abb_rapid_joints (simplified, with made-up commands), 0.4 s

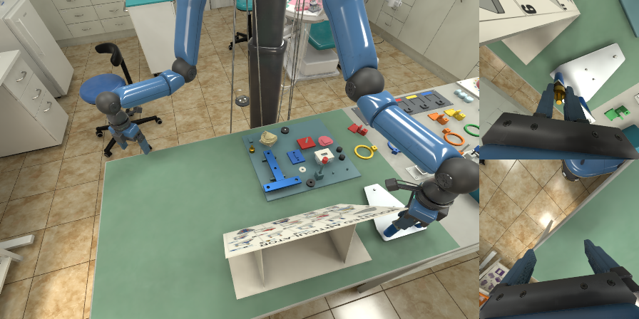R joints 24 15 88 0 -103 -24, 492 -397 66, 0 0 -100, 0 100 0, 94. L joints 34 43 52 0 -95 36, 569 550 118, 0 0 -100, -94 33 0, 23. Torso joints 770. Base. Camera 957 211 761, -58 -21 -79, -29 96 -4
T_ROB_R: MoveAbsJ [23.7,15.4,87.6,0.0,-103.1,-23.7], v10, fine, tool0;
T_ROB_R: g_MoveTo 94.0;
T_ROB_L: MoveAbsJ [34.3,42.6,52.1,-0.1,-94.9,36.2], v10, fine, tool0;
T_ROB_L: g_MoveTo 22.8;
Set_torso [769.8];
Set_base [0.0,0.0,0.0];

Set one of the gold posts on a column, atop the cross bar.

T_ROB_L: MoveAbsJ [34.3,42.9,51.2,-0.1,-94.2,24.2], v10, fine, tool0;
T_ROB_L: g_MoveTo 19.2;
Set_base [0.1,0.0,0.0];
